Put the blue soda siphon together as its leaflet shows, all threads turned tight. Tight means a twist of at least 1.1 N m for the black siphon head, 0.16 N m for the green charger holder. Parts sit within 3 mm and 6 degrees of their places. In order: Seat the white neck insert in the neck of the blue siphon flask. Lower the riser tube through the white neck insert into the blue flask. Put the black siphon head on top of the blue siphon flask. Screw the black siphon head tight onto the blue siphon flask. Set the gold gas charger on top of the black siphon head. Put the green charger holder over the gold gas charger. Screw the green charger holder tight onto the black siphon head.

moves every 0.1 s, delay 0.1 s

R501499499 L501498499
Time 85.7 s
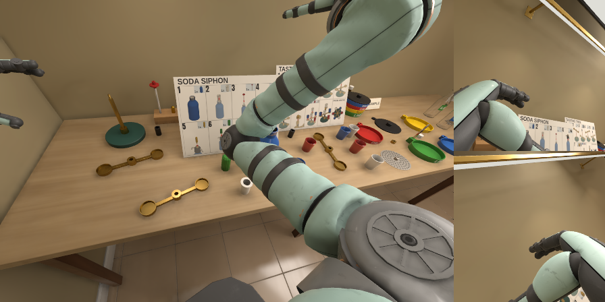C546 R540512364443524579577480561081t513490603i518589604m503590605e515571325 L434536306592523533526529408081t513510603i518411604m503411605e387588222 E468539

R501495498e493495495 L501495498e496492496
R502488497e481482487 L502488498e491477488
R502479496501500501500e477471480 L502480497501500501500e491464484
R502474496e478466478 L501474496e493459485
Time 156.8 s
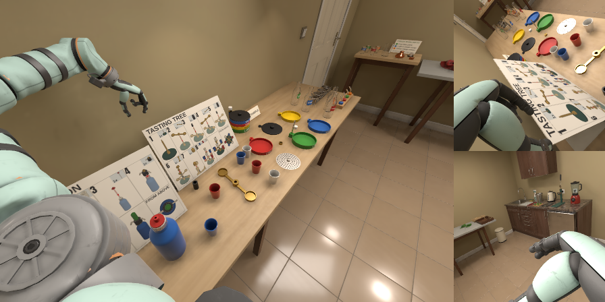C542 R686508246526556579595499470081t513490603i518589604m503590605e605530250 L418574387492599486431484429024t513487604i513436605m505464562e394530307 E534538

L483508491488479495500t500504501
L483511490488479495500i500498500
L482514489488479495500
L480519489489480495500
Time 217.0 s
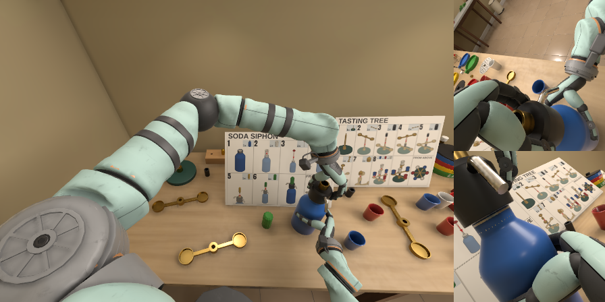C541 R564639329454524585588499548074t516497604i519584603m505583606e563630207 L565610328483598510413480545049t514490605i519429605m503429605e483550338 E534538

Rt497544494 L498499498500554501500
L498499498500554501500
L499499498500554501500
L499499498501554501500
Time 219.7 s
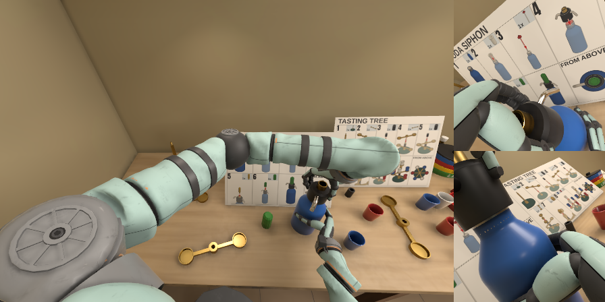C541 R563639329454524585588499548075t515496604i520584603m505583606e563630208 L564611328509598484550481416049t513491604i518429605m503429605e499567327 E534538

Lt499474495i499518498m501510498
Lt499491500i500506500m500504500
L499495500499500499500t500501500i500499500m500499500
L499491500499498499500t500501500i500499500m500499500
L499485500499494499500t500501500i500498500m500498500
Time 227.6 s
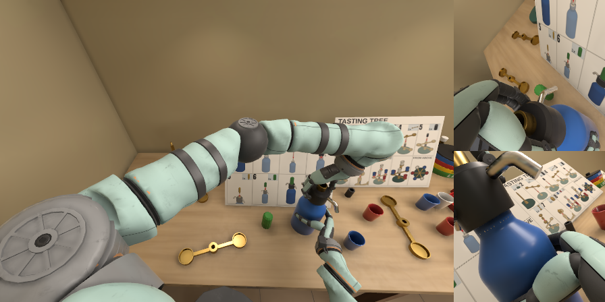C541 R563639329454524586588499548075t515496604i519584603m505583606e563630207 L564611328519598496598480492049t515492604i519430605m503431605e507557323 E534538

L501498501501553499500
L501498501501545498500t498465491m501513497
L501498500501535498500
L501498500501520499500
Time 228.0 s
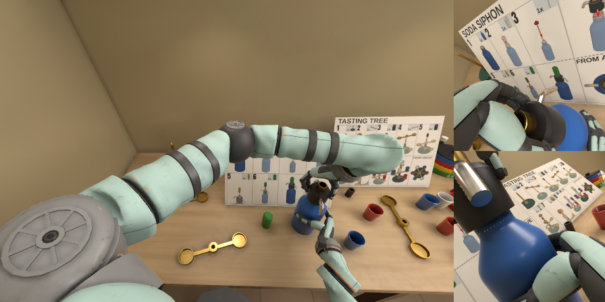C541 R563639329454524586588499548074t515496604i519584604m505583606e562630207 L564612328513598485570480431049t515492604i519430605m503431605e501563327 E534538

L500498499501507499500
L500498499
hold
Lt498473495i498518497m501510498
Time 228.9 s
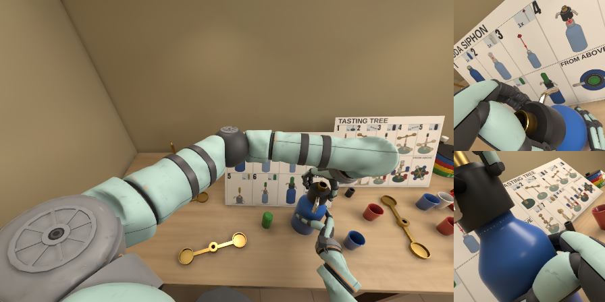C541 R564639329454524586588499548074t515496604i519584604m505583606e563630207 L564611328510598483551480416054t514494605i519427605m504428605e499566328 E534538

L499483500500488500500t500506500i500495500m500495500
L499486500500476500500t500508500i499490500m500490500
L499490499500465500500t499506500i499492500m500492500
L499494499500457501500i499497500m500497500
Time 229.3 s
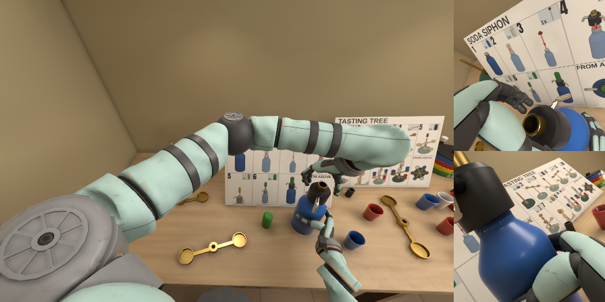C541 R564639329454524586588499548074t515497604i519584604m505583606e563630208 L564605328515598486572480434067t514501605i519420605m504422606e501557328 E534538

L499496499500453501500t499500500i499501500
L499498498500451500500
L499499498500450500500i500501500
L499499499500451500500t500499500
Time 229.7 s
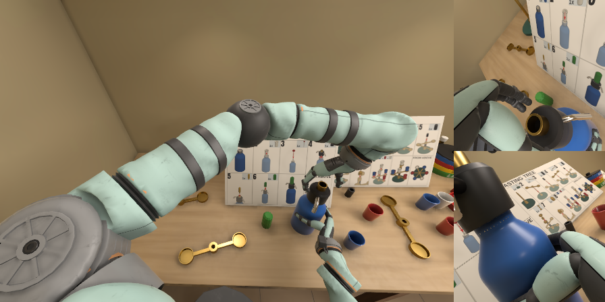C541 R563639329454524585588499548074t515497604i520584604m505583606e563630208 L564604328520598500598480499069t513502605i518420605m504420606e507547323 E534538

L500498499500451500500
L500499499500451500500e495507505
L500499499500451500500e489514511
L500500499499451500500e484520515
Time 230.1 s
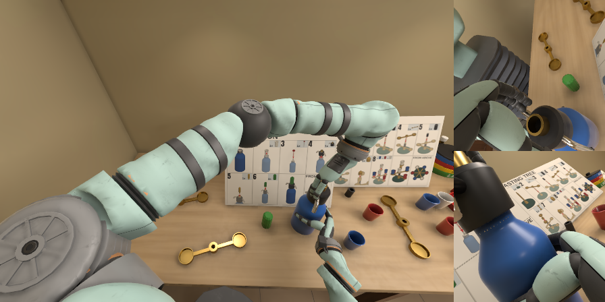C541 R563639329454524585588499548075t515496604i520584603m505583606e563630208 L564604328516598512578480560068t513501605i518420605m504420606e508547322 E534538

L500499499500451500500e480523517
L500499500500451500500
L501500501500452500500
L501505501500458500500
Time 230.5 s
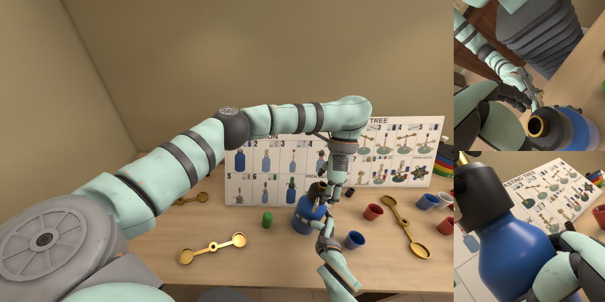C541 R564639329454524585588499548074t515496604i520584604m505583606e563630207 L565604327501598520506480598068t513501605i518420605m504420606e499555329 E534538

L501510500499467500500
L500514500499481500500
L499516500
L499510499
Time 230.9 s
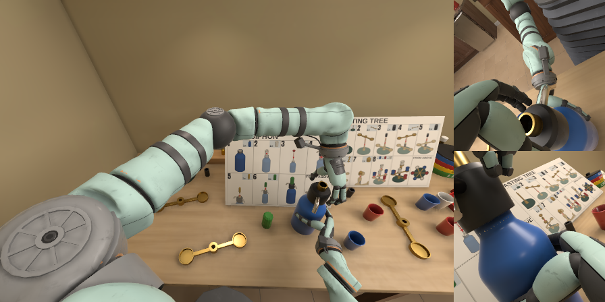C541 R564639329454524585588499548074t515496604i520584604m505583606e563630208 L565609328493598518466481592068t513501605i518420605m504420606e492557334 E534538

hold
hold
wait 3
L500500500
hold
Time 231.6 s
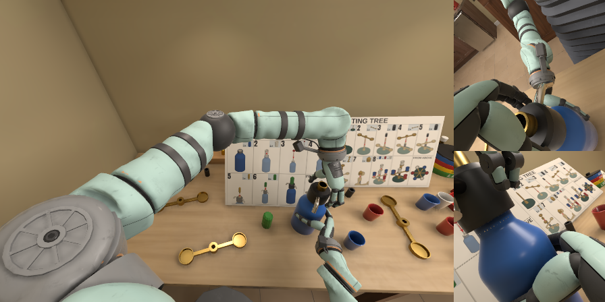C541 R564639329454524585588499548074t515496604i520584603m505583606e563630208 L565611328493598518466481592068t513501605i518420605m504420606e491559334 E534538

hold
hold
L500499500500504500500t500495500i500505500m500504500
L501499500500508500500
L501499500500510500500i500505500m500505500
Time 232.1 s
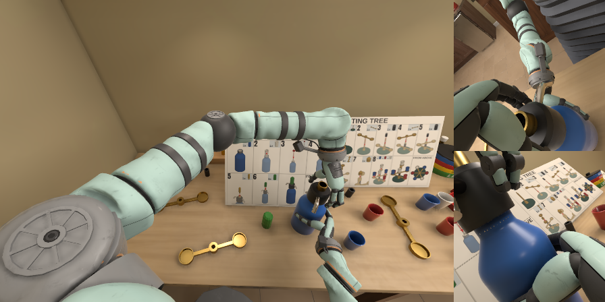C541 R564639329454524586588499548075t515496604i520584603m505583606e563630208 L565611328493598518469481593066t513500605i518421605m504421606e492559334 E534538

L500499499500510500500t500496500i500505500m500505500
L500499499500510500500t500495500i500505500m500505500
L500499500500510499500t499500500i500505500m500505500
L500499499500509499500t499501500i500505500m500505500
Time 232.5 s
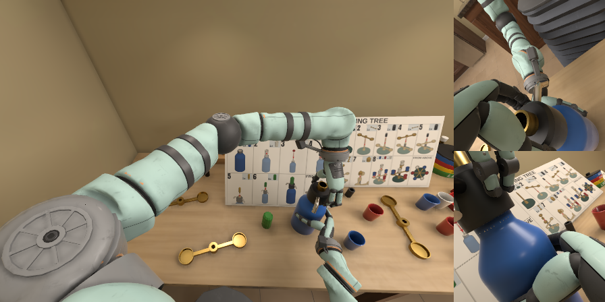C541 R564639329454524586588499548074t515496604i520584604m505583606e563630208 L565612328496598519483481597055t514496605i518428605m504427606e495560332 E534538

L499499499501510500500i499500500m500505500
L499499500501518500500i500499500m500505500
L498499500500529500500i500501500m500501500
L497499500500541500500t501478498i500514498m500507498
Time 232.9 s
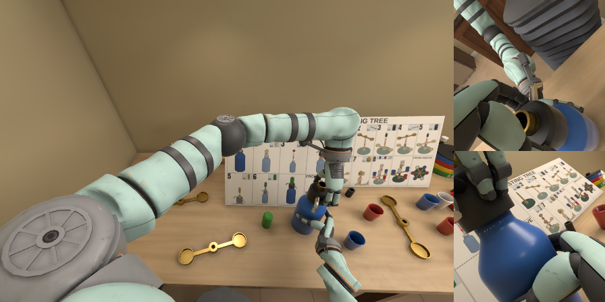C541 R564639329454524586588499548074t515497604i520584604m505583606e563630208 L565612327500598520498480598054t513497605i517429605m504432606e498560330 E534538

L497499501501550500500t503458491i500528494m501514496
L497499501501554500500t504445479i500537488m501520493
L498499502501555500500
L498499503501555500500t504448478i501539487m501522493e509495492
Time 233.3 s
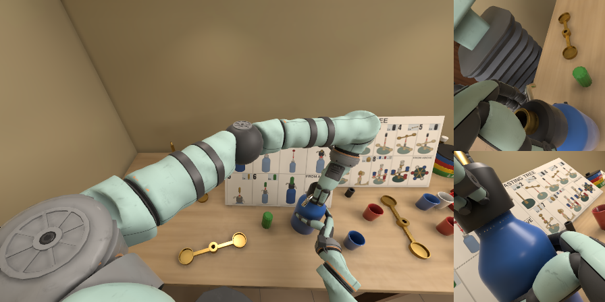C541 R563639330454524586588499547074t515497604i520584604m505583606e562630208 L565612327514598513567481572048t515492605i516430605m503433605e506560323 E534538

L499498502501554499500t501449478i506540487m503522493e501490500
L499498503501554499500t499449478i505540486e496491505
L500499503501553499500e492497508
L500499503501545498500
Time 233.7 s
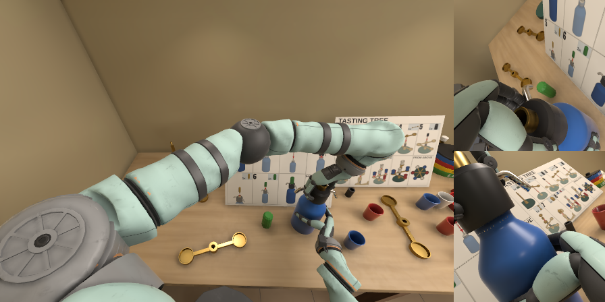C541 R564639330454524586588499548074t515497604i520584603m505583606e563630208 L564611328519598498598481499047t517491605i515430605m501433605e508557322 E534538

L500499502501534498500e489507509
L501499501500520498500
Lt497449478
L501499500
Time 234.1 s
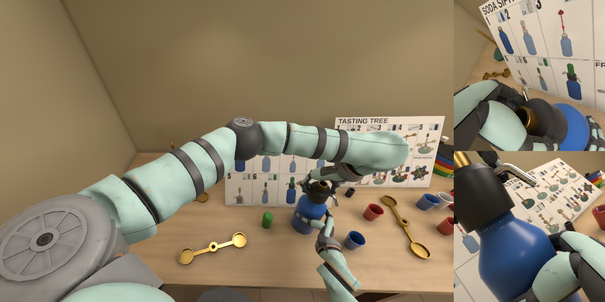C541 R564639330455524586588499547074t516497604i519584603m505583606e563630208 L564612328515598489585482450047t520491605i514430605m502433605e505558324 E534538

Lt494449478
hold
L501499500500504498500
L501499500500509498500t493449478
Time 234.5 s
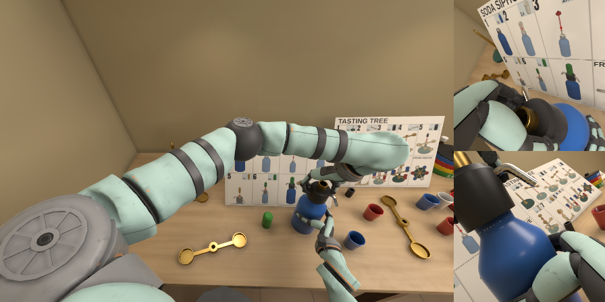C541 R564639330455524586588499547074t516497604i519584603m505583606e562630208 L564612328515598489585482450047t519491605i514430605m501433605e505558324 E534538

L501499500500515497500
L501499501500519497500
L501499501500521498500t492449477
L501499500499521498500
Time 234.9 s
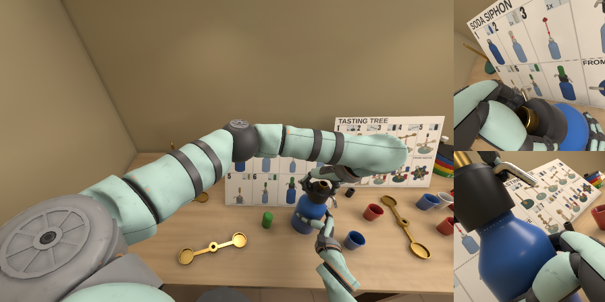C541 R564639330455524586589499546074t517497604i519584603m505583606e562630208 L564612328513598487574482435047t520491605i513430605m501433605e503561325 E534538

Rt496544494 L501499499499514498500t489449477i504541485
Li504540486m504522492
L501499499
hold
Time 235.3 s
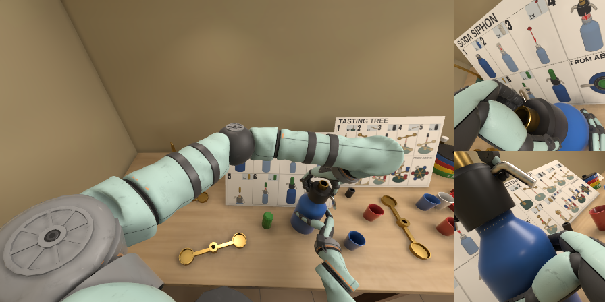C541 R564639330457524587589499545075t517497604i519585603m505583606e560630208 L565612328510598485563482424046t522491604i513430605m501434605e502563326 E534538

L501499499499505497500t491456484i502534491m502517495
Lt494485499i501511500m500506499
R498503497 Lt499500500i499500500m499500500
Rt495544494i499468501 L501497499499503498500t499501500i500499500m500498500
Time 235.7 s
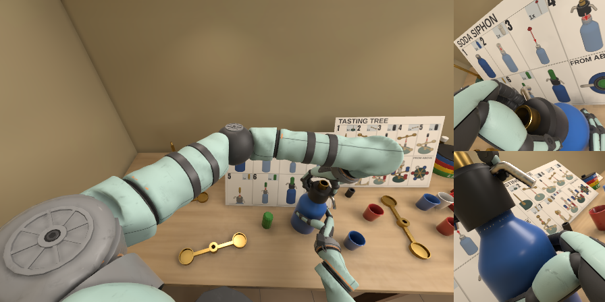C541 R564639330457524587589499545075t517497604i519585603m505583606e560630208 L564612328511598485562481424047t523491604i514429605m502434605e502563326 E534538

L501493499500501498500t498501500i501498500
L501486500500496498500t497502500i502498500m501497500
L500481500500489499500t495507500i502495500m501495500
L499483499500477499500t493511499i504489500m501489499
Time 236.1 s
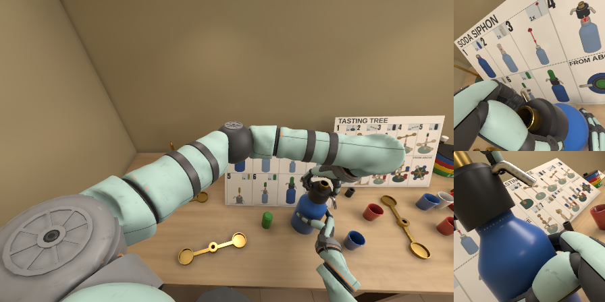C541 R564639329455524586589499546074t517497604i520585603m505583606e562630208 L564609328512598485564480425052t524493604i512426605m501430605e501561327 E534538

L498488499500465499500t493509500i505487500m502486499
Rt497544494i498469501 L499494499500454500500t494504500i505492500m502491499
L499497499500448500500t496500500i502501500m501498500
L499498498500445500500t497498501i501506501m500503501
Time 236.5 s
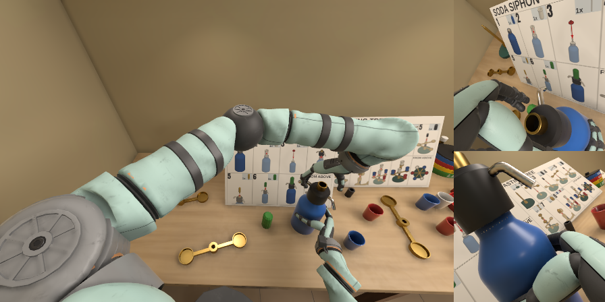C541 R564639329454524586588499547075t514496604i520584603m506583606e563630208 L565605328518598491588480456074t517503604i516413605m503419605e506550324 E534538

L499498498500445500500t498499500i500505500
L500498498500445500500i500501499
L500499498500445500500i500498498m500501500e494508506
L500500498500445500500i500497498e486518514
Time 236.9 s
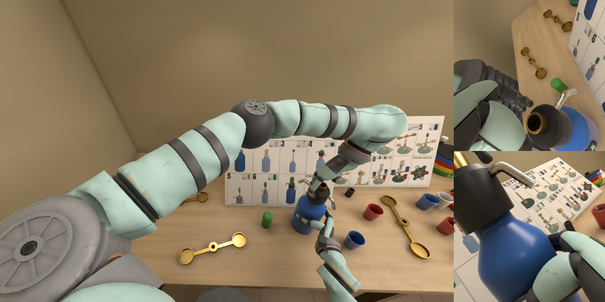C541 R563639329454524586588499547075t514496604i520584604m506583606e562630208 L565604328518598509586480547067t513501604i518423607m503420606e509547321 E534538

L500499499500445500500i500499498e480524518
L500499500500445500500
L500499501499445500500e473509520
Rt498544494 L501499500499445500500
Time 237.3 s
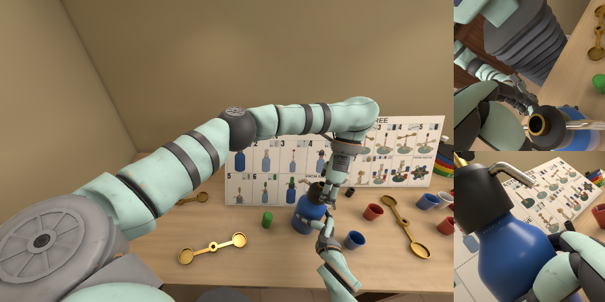C541 R563639329454524586588499548074t514497604i520584604m506583606e563630207 L565604327504598520522480596068t513501604i518421605m503421605e500554328 E534538

L501499500500445500500
L501499501500445500500
L501500501500446500500
L500504501500455500500
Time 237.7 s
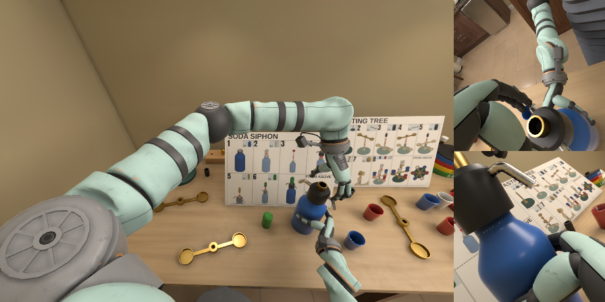C541 R564639329454524586588499548075t514496604i520584604m506583606e563630207 L565604328488598516442480579068t513501604i518421605m503421605e487554336 E534538

Rt499544494i497469501 L500510501500466499500e488490505
L500515500500481499500
L499516499500494500500
L499510499
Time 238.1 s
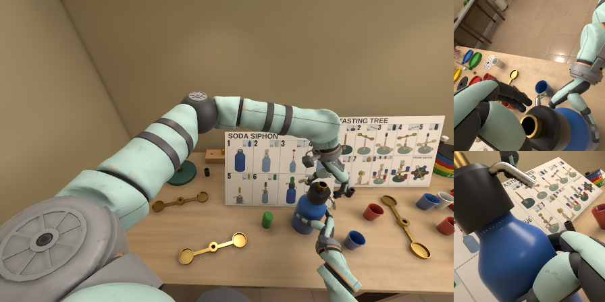C541 R564639329454524586588499548074t514497604i520584604m506583606e563630207 L565609328482598508410480540068t513501604i518421605m503421605e482550339 E534538

hold
hold
hold
L500499500t500496500i500503500m500503500
Lt500494500i500505500m500505500
